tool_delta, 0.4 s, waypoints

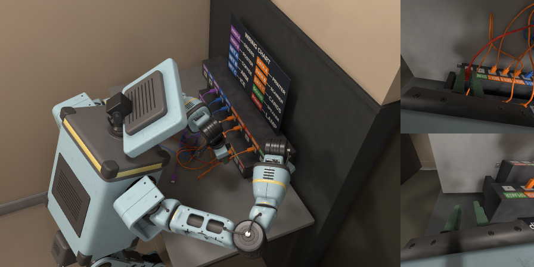R 316 1154 860, 27 94 21, -60 -1 80, 30. L 113 1232 992, 30 95 9, -30 0 95, 12. Base. Camera 1388, 1 74 68, 100 -1 0

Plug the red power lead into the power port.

R500500501 L487492573497499491488 B500500500
